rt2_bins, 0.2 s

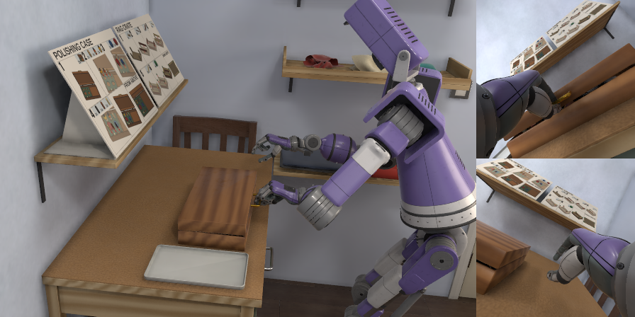R 568 -135 115, 63 37 -69, 67 20 72, 15, tips 15 26 124, 15 68 125, 7 44 75, -10 40 66. L 458 145 69, 73 23 -64, -62 -19 -76, 0, tips 15 -43 123, 17 -52 124, 7 -45 63, -10 -43 56. Base. Camera 15 1474 826, 34 -85 -39, -92 -39 5

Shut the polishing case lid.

0 128 128 128 128 128 128 214 128 128 128 128 128 128 128 128 128 128 128 128 128 128 126 128 128 128 255 128 128 128 128 128 128 128 128 128 128 128 128 128 128 128
